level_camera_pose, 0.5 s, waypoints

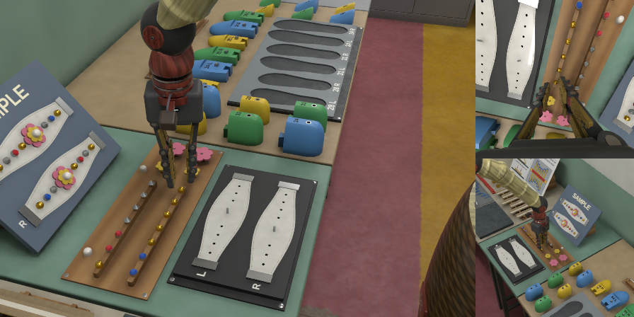R -104 589 713, 0 100 0, -100 0 -3, 21. Camera 651, 0 62 79, 100 0 0
R474647428500600500400500497021

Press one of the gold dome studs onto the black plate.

R474651429
